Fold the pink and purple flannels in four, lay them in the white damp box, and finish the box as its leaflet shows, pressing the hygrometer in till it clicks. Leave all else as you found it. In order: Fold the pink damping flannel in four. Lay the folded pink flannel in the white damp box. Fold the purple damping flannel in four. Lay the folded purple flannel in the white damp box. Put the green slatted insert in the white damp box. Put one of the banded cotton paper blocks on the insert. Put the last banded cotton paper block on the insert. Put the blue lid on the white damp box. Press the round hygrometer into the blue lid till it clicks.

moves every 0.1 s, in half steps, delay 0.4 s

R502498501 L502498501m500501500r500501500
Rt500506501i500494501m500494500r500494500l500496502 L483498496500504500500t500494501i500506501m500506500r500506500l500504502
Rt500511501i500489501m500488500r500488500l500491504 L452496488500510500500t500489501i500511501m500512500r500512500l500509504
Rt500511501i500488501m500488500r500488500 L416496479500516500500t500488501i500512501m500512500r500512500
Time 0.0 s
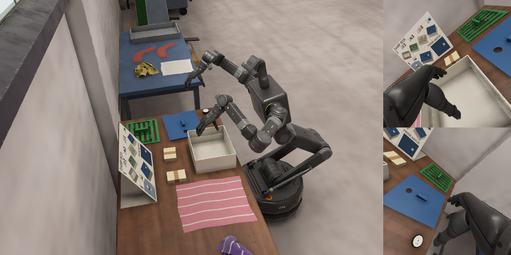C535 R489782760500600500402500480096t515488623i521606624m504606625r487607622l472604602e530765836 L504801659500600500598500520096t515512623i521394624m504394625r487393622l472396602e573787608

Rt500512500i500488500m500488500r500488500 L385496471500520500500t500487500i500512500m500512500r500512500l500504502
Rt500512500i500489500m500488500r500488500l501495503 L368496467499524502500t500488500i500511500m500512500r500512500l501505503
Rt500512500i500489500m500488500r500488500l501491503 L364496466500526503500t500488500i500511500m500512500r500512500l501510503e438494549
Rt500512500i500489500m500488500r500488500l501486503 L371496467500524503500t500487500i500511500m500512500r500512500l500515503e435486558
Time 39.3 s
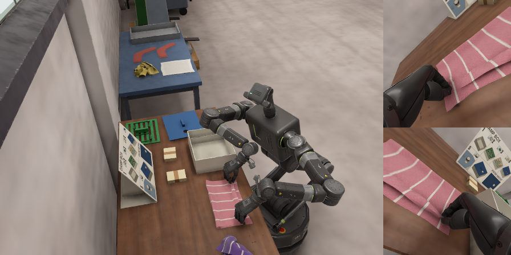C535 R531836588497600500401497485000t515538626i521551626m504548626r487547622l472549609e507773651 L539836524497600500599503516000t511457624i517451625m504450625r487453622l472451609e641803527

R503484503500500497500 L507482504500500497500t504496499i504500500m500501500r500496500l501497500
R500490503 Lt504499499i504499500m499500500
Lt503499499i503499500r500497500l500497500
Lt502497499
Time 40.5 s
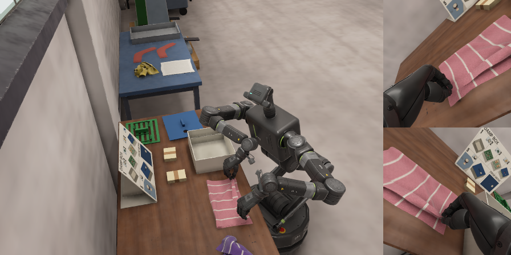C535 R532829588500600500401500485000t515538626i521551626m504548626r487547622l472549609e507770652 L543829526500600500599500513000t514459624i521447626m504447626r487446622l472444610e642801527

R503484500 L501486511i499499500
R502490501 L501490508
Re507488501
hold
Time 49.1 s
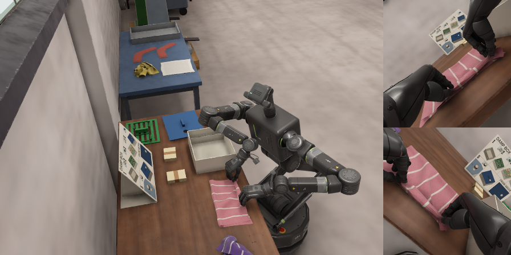C535 R535835589499600500406499466000t515538626i521551626m504548626r487547622l472549609e505771654 L543834550457590505590543492000t515461625i524450626m504452626r487453622l473451609e663795536

R510498506t500480499i501525500m500526499r499524500l500524500 L510496503t500523500i499477500m500478500r500478500l500478500
R515498504t500478500i501523499m500519499r501515499l501516499 L513496506t500524500i498478498m500482499r501487499l501484499
R519498505t500488500i500512498r501510499l501509499 L518496507t500512500i498490499m500488500r501490499l501490499
R523498507t500496500l502505499 L520496507i499497499m500494500l501493499
R528496508498498499500i500500499 L523494507
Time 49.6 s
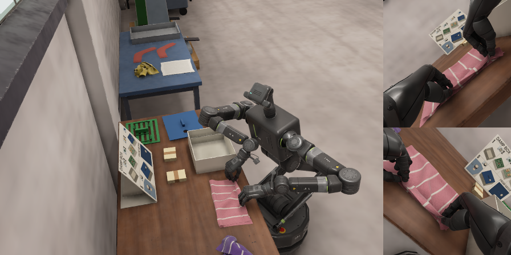C535 R536835589499600500406499466004t515537624i521555627m504557627r487558623l470559611e506771653 L544834549457590504590543492002t515461624i523444626m504444626r486441623l470441611e663794536

R532492509500498497500 L528488508498502499500e529488519
R536486510 L530482505
R531472510i500500501 L527470496497502497500
R519458505500498500500 L520460486498502493500
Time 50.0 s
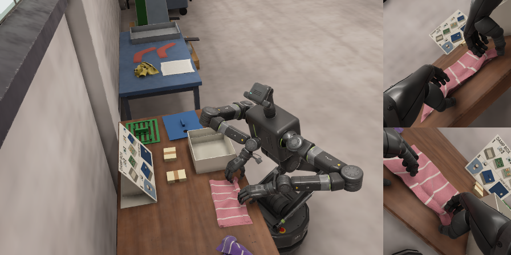C535 R540835590499600500406499466045t515517625i521577625m504576626r487576622l472577610e507771651 L548834550457590505590543492044t515483624i521424625m504424625r487424622l472422609e668791539

R504452501500494500500e508466509 L505454475497504485500
R493454496500492500500 L493454465497508476500
R485456493500490500500e505458522 L485456459495510469500
R482462493500488500500 L484462457493512465500
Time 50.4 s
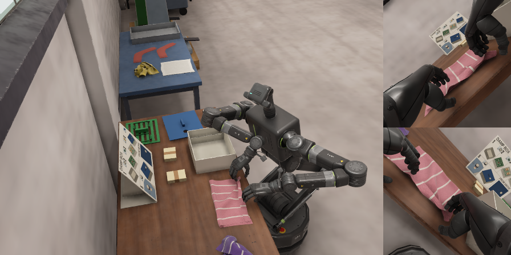C535 R546832591500600500406500465045t515517625i521576625m504576626r487577622l473578609e509770650 L553831550458591504590542491044t515483624i521424625m504424625r487423622l472421609e672789542

R481460492500488500500 L482460456493512465500
R482460493498488499500 L485460459493510468500
R488468495498490499500e497484516 L489470470493508471500
R493476496499492502500e504480511 L494478479494506476500
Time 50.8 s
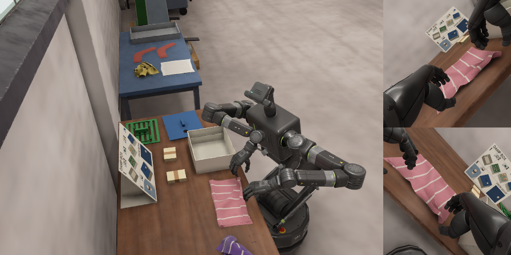C535 R545822590500600500409500460045t515517625i521576626m504576626r487577622l473578609e510762654 L553822542475597503595525484044t515483624i521424625m504424625r487423622l472421609e662795535

R496486499e506480508 L496486489496504486500
R497492500e505484507 L498494493
Re506490502 L500498497
L500496500
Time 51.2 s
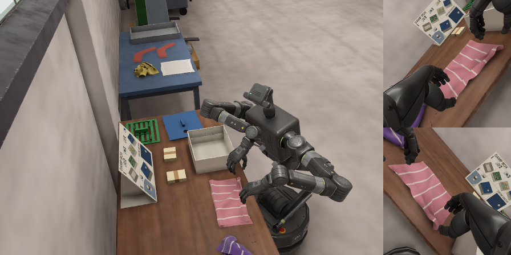C535 R541816588501600500412501453045t515517625i521576626m504576626r487577622l473578609e509758658 L551815534496600500597504477044t515483624i521424625m504424625r487423622l472421609e644799528

hold
hold
hold
R485500493500486500500 L495500509500514500500
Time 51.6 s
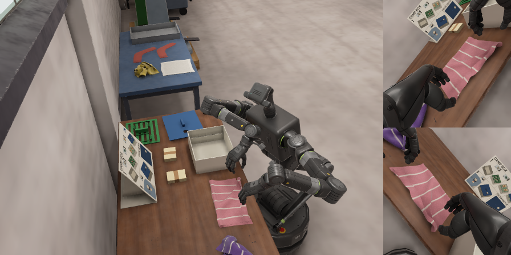C535 R541814588500600500412500452045t515517625i521576626m504576626r487577622l473578609e510756659 L551814532500600499597499475044t515483624i521424625m504424625r487423622l472421609e642799527

R469504481500472500500 L488504514500530500500
R451508472498458499500 L480508517500544500500
R442510467498450499500e457536532 L478510520500552500500
R437510463497446500500e458538535 L478510523500556500500
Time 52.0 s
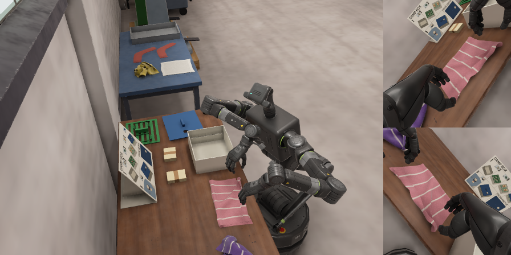C535 R540814587500600500414500449045t515517625i521576626m504576626r487577622l473578609e509756659 L550814532500600499596500472044t515483624i521424625m504424625r487423622l472421609e641800527

R438510461499444502500 L479508524500558500500
R438510461499444502500 L479510524500558500500
R437510460497444500500 L478510523500558500500e433508499
R438510461497446500500 L477510525500556500500e433504501
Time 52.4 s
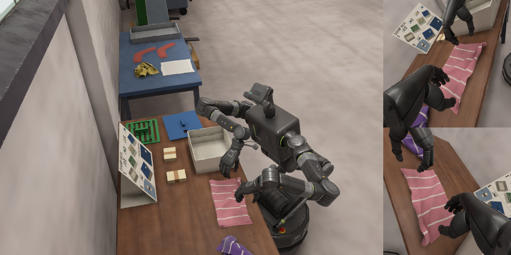C535 R529817580501600500435501424045t515517625i521576626m504576626r487577622l473578609e501763665 L546817536500600500581500442044t515483624i521424625m504424625r487423622l472421609e632802526

R445514459497446500500 L478512529500556500500
R460520451497450500500 L482520543500552500500
R476532441499454502500 L488532555500546500500
R493542437499460502500 L491542563500538500500
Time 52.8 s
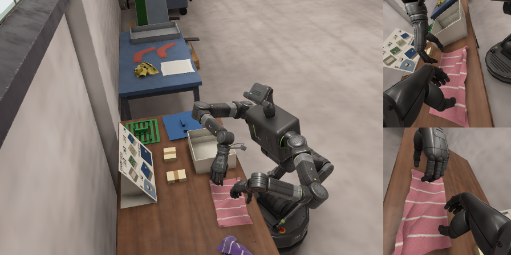C535 R518819572501600500465501406045t515517625i521576626m504576626r487577622l473578609e496771668 L542819540500600500555500417044t515483624i521424625m504424625r487423622l472421609e622804525

R505548441499468502500 L494548560500530500500
R507552461499480502500 L495550546500520500500
R503548481499490502500e512530479 L499548526500510500500
R501536496e504518493 L500538513
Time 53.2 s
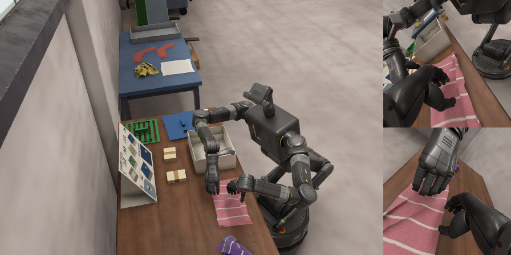C535 R510825561501600500498500400045t515517625i521576626m504576626r487577622l473578609e495782664 L538824549500600500523500403044t515483624i521424625m504424625r487423622l472421609e610807526

R502524501 L500526506
R503512503
L502502501
hold
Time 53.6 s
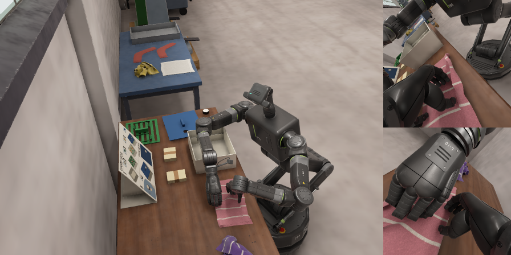C535 R511836553500600500511500401045t515517625i521576626m504576626r487577622l473578609e499791655 L537836556500600500511500401044t515483624i521424625m504424625r487423622l472421609e608813528

hold
hold
Rt500505500i500495500m500497501r500496500l500497500 Lt500496500i500503500m500504500r500504500l500504500
Rt500506500i500494500m500496501r500495500l500496500 Lt500495500i500504500m500505500r500505500l500505500
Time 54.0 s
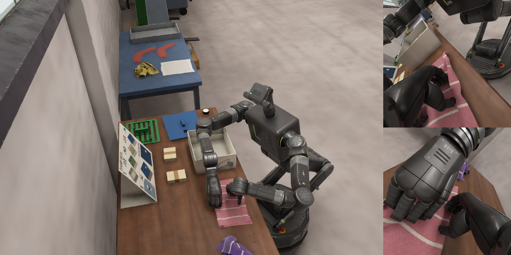C535 R511837553500600499511499401044t515517625i521576626m504576625r487577622l473578609e499792655 L537837556500600500511500401044t515483624i521424625m504424625r487423622l472421609e608813528

Ri500493500m500495501r500495500 Lt500495500i500504500m500505500r500505500l500505500
Rt500505500i500493500m500495500r500495500l500496500 Lt500495500i500504500m500505500r500505500l500505500
Rt500505500i500493500m500494500r500495500l500496500 Lt500495500i500504500m500505500r500505500l500505500
Rt500505500i500493500m500494500r500495500l500496500 Li500504500m500505500r500505500l500505500
Rt500506500i500493500m500495500r500495500l500496500 Lt500495500i500504500m500505500r500505500l500505500
Rt500506500i500493500m500494500r500495500l500495500 Lt500495500i500504500m500505500r500505500l500505500
